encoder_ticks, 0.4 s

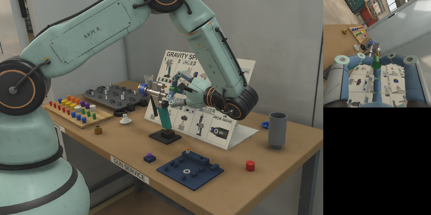R joints 30 50 96 64 105 -99, 423 -15 976, 0 100 -3, 86 2 51, 16, tips 0 -17 131, 13 7 131, -13 8 131. Torso joints 260. Base. Camera -231 -690 1268, 62 70 -35, 73 -68 -7
2385,2612,3141,2777,3240,923,16,0,-17,131,13,7,131,-13,8,131,260,0,0,2048

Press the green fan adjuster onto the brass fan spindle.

2375,2615,3150,2796,3245,920,1,0,-7,125,-1,0,120,1,-1,120,260,0,0,2048
